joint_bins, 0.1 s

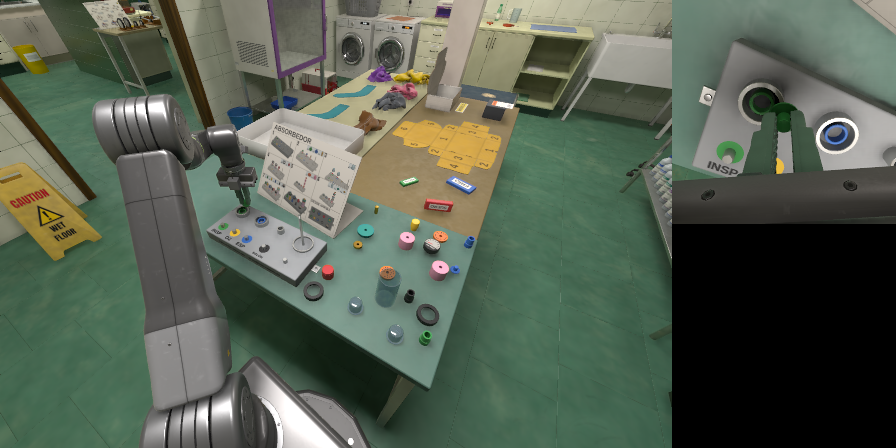R joints 35 57 54 0 69 19, 558 -429 105, 0 -1 -100, -81 -59 1, 11. Torso joints 472. Base. Head -52 45. Camera -118 -66 696, 43 -56 -71, -79 -62 0

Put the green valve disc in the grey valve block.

126 130 127 128 127 130 16 128 128 128 128 128 128
